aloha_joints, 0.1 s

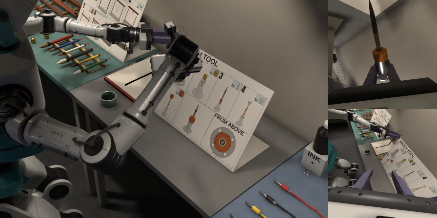R joints 104 61 -72 84 125 -91 139, 493 -243 341, 16 65 -74, 97 -24 0, 70. L joints 63 46 -71 92 -4 -26 72, 732 175 197, 94 -31 -11, 32 94 8, 29. Torso joints 248. Camera 51 -1197 1075, 32 71 -63, 91 -41 0
[1.101, 0.794, -1.237, 1.614, -0.065, -0.459, 1.261, 0.23, 1.814, 1.063, -1.252, 1.468, 2.188, -1.587, 2.419, 0.55, 0.248]

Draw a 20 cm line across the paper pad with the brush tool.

[1.058, 0.846, -1.188, 1.756, 0.119, -0.475, 1.411, 0.00, 1.813, 1.065, -1.252, 1.471, 2.188, -1.586, 2.419, 0.55, 0.248]
